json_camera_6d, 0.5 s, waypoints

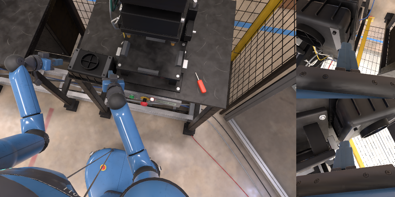R -183 -119 1018, -26 -59 76, -95 3 -30, 0. L -437 -181 1034, 41 -19 89, -89 -31 34, 0. Camera 1969, 0 -31 -95
{"right": {"position": [-0.183, -0.119, 1.018], "rotation": [-0.150, 0.803, 0.576, -0.954, 0.035, -0.296], "gripper": 0.000}, "left": {"position": [-0.437, -0.181, 1.034], "rotation": [-0.208, 0.932, 0.296, -0.888, -0.307, 0.343], "gripper": 0.000}}

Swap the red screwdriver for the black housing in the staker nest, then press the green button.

{"right": {"position": [-0.184, -0.114, 1.034], "rotation": [-0.150, 0.804, 0.576, -0.954, 0.035, -0.297], "gripper": 0.000}, "left": {"position": [-0.437, -0.176, 1.050], "rotation": [-0.208, 0.934, 0.292, -0.889, -0.305, 0.341], "gripper": 0.000}}
